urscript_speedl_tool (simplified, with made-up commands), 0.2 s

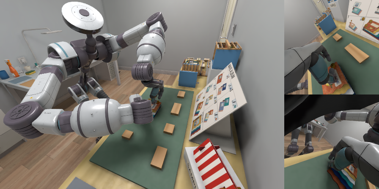R -71 469 576, -6 91 42, -11 -42 90, 4, tips 21 46 153, 29 71 155, 6 70 154. L 59 455 642, -3 100 -4, -53 -5 -85, 18, tips 24 -31 133, 25 -85 136, 9 -54 92. Camera 506, -4 53 85, 100 7 0

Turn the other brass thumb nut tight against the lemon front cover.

right: speedl(in_tool([0.000, 0.000, 0.000, 0.00, 0.00, 0.00]), a=5)
right: rq_move(246)
right: set_thumb([0.000, 0.000, 0.000])
right: set_index([0.000, 0.000, 0.000])
right: set_middle([0.000, 0.000, 0.000])
left: speedl(in_tool([0.005, -0.002, 0.031, 0.00, 0.00, 0.00]), a=5)
left: rq_move(227)
left: set_thumb([0.000, -0.006, 0.000])
left: set_index([0.005, 0.018, -0.001])
left: set_middle([0.000, 0.000, 0.000])
